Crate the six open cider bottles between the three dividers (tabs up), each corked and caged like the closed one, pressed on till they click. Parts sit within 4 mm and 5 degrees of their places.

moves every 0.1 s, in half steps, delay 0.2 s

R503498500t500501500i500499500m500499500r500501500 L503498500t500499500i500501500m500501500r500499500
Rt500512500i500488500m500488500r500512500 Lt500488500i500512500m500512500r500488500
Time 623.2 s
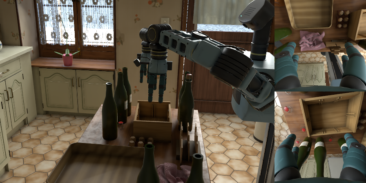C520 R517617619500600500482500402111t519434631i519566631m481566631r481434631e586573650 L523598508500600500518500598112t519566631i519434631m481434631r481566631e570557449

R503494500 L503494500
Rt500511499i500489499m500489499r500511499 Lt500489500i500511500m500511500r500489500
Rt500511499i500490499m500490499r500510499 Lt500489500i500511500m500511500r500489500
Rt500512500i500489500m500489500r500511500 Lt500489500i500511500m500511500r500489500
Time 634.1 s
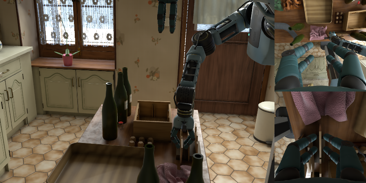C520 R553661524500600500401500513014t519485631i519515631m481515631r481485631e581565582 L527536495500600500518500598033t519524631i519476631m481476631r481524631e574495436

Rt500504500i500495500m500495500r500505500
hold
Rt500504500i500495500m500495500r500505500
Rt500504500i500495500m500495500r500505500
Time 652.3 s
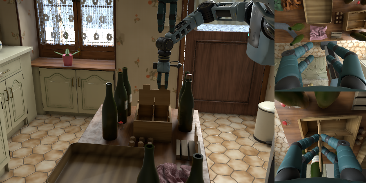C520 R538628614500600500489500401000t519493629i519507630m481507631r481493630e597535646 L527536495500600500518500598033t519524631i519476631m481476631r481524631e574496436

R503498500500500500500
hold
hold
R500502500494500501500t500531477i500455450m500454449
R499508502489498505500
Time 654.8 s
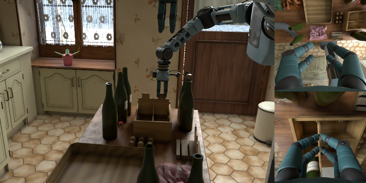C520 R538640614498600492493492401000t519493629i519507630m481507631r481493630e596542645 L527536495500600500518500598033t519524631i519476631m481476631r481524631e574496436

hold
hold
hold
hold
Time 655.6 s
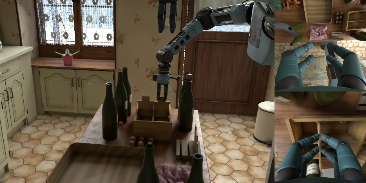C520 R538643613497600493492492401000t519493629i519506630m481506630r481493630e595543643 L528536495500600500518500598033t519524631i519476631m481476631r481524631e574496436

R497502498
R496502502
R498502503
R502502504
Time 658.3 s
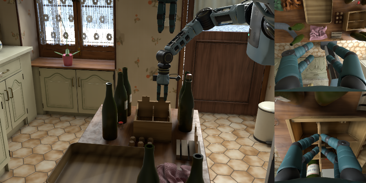C520 R538644614497600492493492401000t519493629i519506630m481506631r481493630e596543644 L527536495500600500518500598033t519524631i519476631m481476631r481524631e574496436

hold
hold
R500520500
R500538500
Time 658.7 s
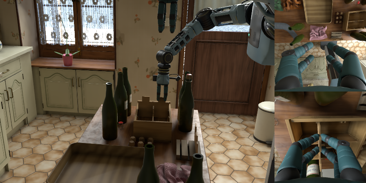C520 R538644613497600493492492401000t519493629i519506630m481506630r481493630e595544643 L527536495500600500518500598033t519524631i519476631m481476631r481524631e574496436

R500548500
R501544498
R501534498
R501524498
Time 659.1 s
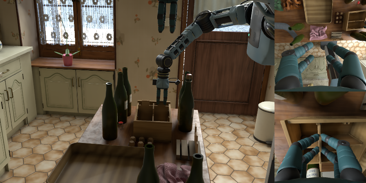C520 R537650613497600492492492401000t519493629i519506630m481506631r481493630e594547641 L527536495500600500518500598033t519524631i519476631m481476631r481524631e574496436

R503514500
hold
hold
Rt499523486i500461465m500460463r500540465
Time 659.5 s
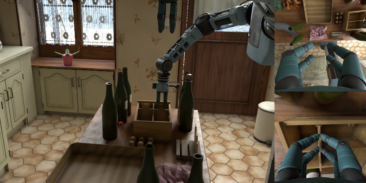C520 R538654613497600493492492401000t518493629i519507630m481507631r481493631e594550640 L527536495500600500518500598033t519524631i519476631m481476631r481524631e574496436

Rt500508496i500484491m500483491r500516491
Rt500499500i500501500m500501500r500499500
Rt500497500i500503500m500503500r500497500
Rt500496500i500504500m500505500r500496500
hold
Ri500502500
R503498500t500499501i500504500m500503500r500497500
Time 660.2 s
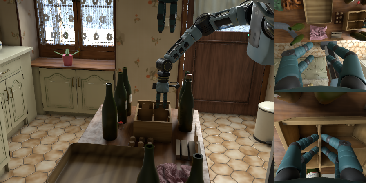C520 R537655613497600492493492401004t519489630i519510631m481510631r481489631e594550640 L527536495500600500518500598033t519524631i519476631m481476631r481524631e574496436

Rt500498501m500503500
Rt500498501
Rr500498500
Rt500498500m500501500r500499500
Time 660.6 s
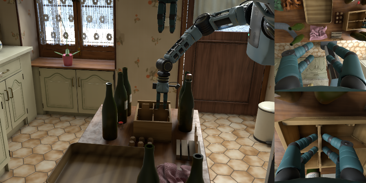C520 R538655613497600492493492401010t519487630i519514631m481514631r481486631e594550640 L527536495500600500518500598033t519524631i519476631m481476631r481524631e574496436

Rt500499500
hold
R503494500
R503476500
R501454498500498500500e502472511
R499440492501490498500e496464509
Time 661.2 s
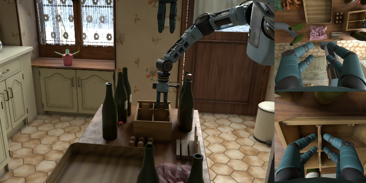C520 R538654613497600492493492401013t519485631i519515631m481515631r481485631e594550640 L527536495500600500518500598033t519524631i519476631m481476631r481524631e574496436

R494440481501478498500 L503500500
R483452461501468498500
R473464441501462498500
R469478426503458500500
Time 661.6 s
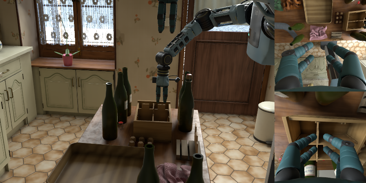C520 R537645611498600493501493400014t519485631i519515631m481515631r481485631e594544642 L527536495500600500518500598033t519524631i519476631m481476631r481524631e574496436

R469488419503456500500
R479496416502456501500
R491498413502456501500e464506450
R513500416502456501500e470500456
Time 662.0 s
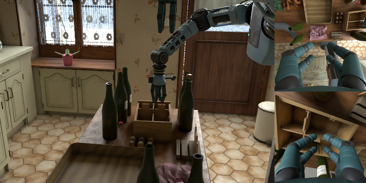C520 R531641599500600494527494404014t519485631i519515631m481515631r481485631e588544636 L527536495500600500518500598033t519524631i519476631m481476631r481524631e574496436

R530498420502456501500
R547498428502458501500
R559500434502458501500
R568500443502456501500
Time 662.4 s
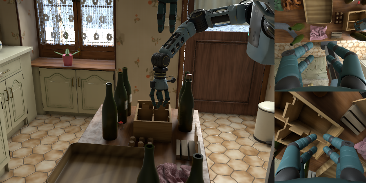C520 R534641582501600496555496416014t519485631i519515631m481515631r481485631e582544627 L527536495500600500518500598033t519524631i519476631m481476631r481524631e574495436

R572500448502456501500
R575500450502456501500e493492493
R576500451502456501500e491492489
R576500451502456501500e490496486
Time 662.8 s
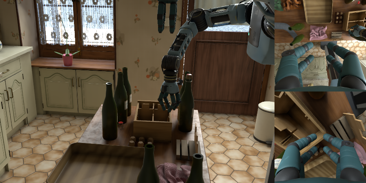C520 R545641573501600497573497432014t519485631i519515631m481515631r481485631e581543627 L527536495500600500518500598033t519524631i519476631m481476631r481524631e574495436

R575498453503456500500e490498483
R575500453503456500500e488498479
R575502453500458500500e487502474
R571508455500460500500
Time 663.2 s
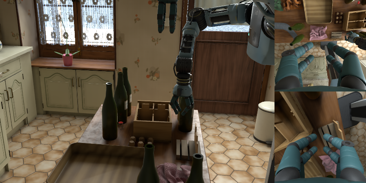C520 R560641563501600499591499458014t519485631i519515631m481515631r481485631e579542623 L527536495500600500518500598033t519524631i519476631m481476631r481524631e574495436

R565516460500462500500
R548524470502468501500
R530526485502476501500
R516518494500486500500
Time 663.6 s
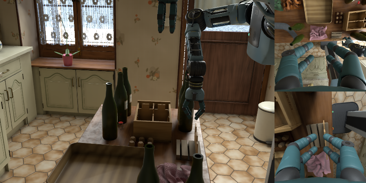C520 R570643557500600500597500478014t519485631i519515631m481515631r481485631e578543619 L527536495500600500518500598033t519524631i519476631m481476631r481524631e574495436

hold
R502502501
R502500501
hold
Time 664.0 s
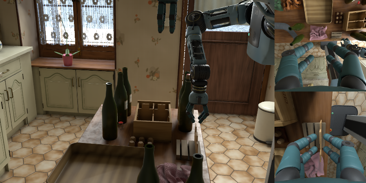C520 R573646555500600500599500486014t519485631i519515631m481515631r481485631e577546616 L527536495500600500518500598033t519524631i519476631m481476631r481524631e574495436

hold
hold
hold
R502500504
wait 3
R503516500
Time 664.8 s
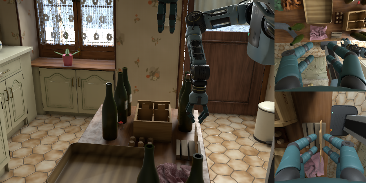C520 R573646555500600500599500486014t519485631i519515631m481515631r481485631e577546617 L527536495500600500518500598033t519524631i519476631m481476631r481524631e574495436

R506532499
R506540499499500502500
R504536501e508532496
R503528500e512532501
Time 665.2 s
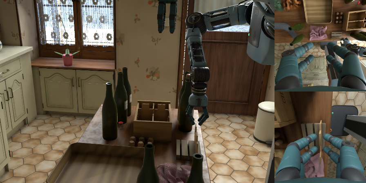C520 R573650555501600500599499486014t519485631i519515631m481515631r481485631e577547616 L527536495500600500518500598033t519524631i519476631m481476631r481524631e574495436

R502520501e512528504
R502512501e508518503
hold
hold
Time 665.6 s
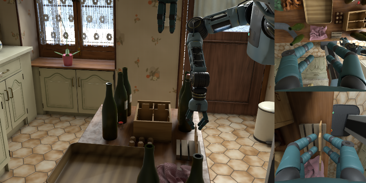C520 R573655555500600500599500486014t519485631i519515631m481515631r481485631e579553615 L527536495500600500518500598033t519524631i519476631m481476631r481524631e574495436

Rt500504500i500496500m500495500r500505500
hold
Rt500504500m500495500
Rt500504500i500496500m500495500r500505500
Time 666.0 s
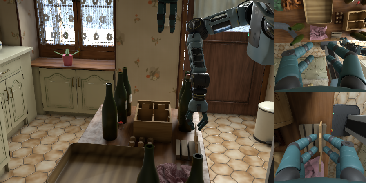C520 R573655555500600500599500486010t519487631i519513631m481513631r481487631e579554616 L527536495500600500518500598033t519524631i519476631m481476631r481524631e574495436

Rt500504500i500496500m500495500r500505500
Rt500504500m500495500r500505500
Rt500501500i500499500m500498499r500502499
Rt500514492i500478487m500476486r500523486
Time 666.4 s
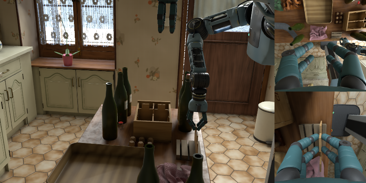C520 R573655555500600500599500486002t519491631i519510631m481509632r481491632e579554616 L527536495500600500518500598033t519524631i519476631m481476631r481524631e574495436

Rt500527481i500460468m500459466r500540467
Rt500534472i500454452m500453449r500547450
Rr500546451
Rt500532474i500455453
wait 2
R502476501
R502452501500502500500
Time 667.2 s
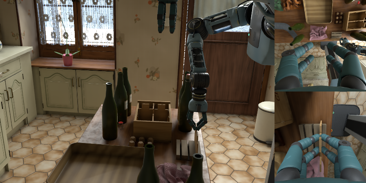C520 R573655555500600500599500486000t519494629i519507630m481507630r481494630e579554616 L527536495500600500518500598033t519524631i519476631m481476631r481524631e574495436

R500438503500512500500
R499434504500524500500
R496434509500534500500
R491432513500540500500
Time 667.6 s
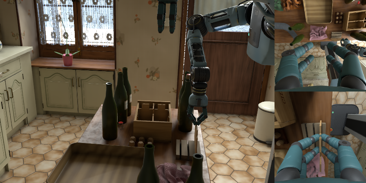C520 R573647555500600500598500482000t519494629i519507630m481507630r481494630e579550618 L527536495500600500518500598033t519524631i519476631m481476631r481524631e574495436

R484434518500544500500
R479438527500544500500
R471446533500544500500
R466452537500542500500
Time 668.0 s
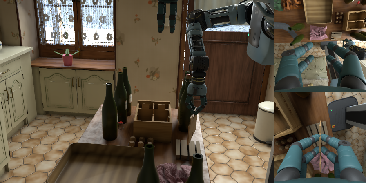C520 R571635558499600500591500458000t519494629i519507630m481507630r481494630e580545624 L527536495500600500518500598033t519524631i519476631m481476631r481524631e574495436

R461458541500542500500
R460462545500544500500
R456468547500544500500
R455474549500544500500e515478523
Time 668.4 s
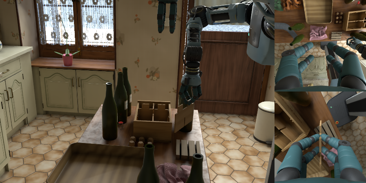C520 R564627564500600500577500436000t519494629i519507630m481507630r481494630e583540630 L527536495500600500518500598033t519524631i519476631m481476631r481524631e574495436

R452478550500542500500e515484520
R452482550500542500500e513488517
R454484551500544500500t500531476
R454486551500544500500
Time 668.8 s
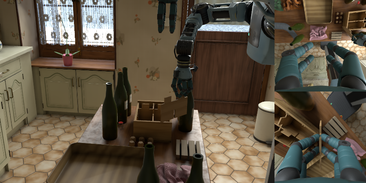C520 R555622573500600500556500417000t519494629i519507630m481507630r481494630e586536635 L527536495500600500518500598033t519524631i519476631m481476631r481524631e574495436

R453490552500544500500
R453494552500542500500
R454504551502542501500
R454514548502542501500
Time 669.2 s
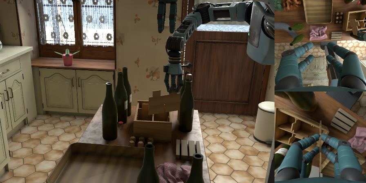C520 R546620582500600499532499405000t519494629i519507630m481507630r481494630e589535639 L527536495500600500518500598033t519524631i519476631m481476631r481524631e574495436

R462528539502542501500
R472538532500538503500
R484540518500532503500
R494534508499522502500
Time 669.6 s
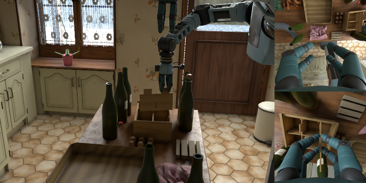C520 R538624590500600500506500400000t519494629i519507630m481507630r481494630e589537639 L527536495500600500518500598033t519524631i519476631m481476631r481524631e574495436

R500520503500512500500
hold
hold
hold
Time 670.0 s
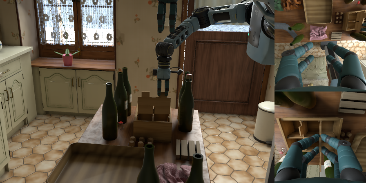C520 R537629592500600500493500400000t519494629i519507630m481507630r481494630e589541638 L527536495500600500518500598033t519524631i519476631m481476631r481524631e574495436

R501512498502502504500e493500493
R500526497504502505500
R501534498
R501534498503500502500
R502522501
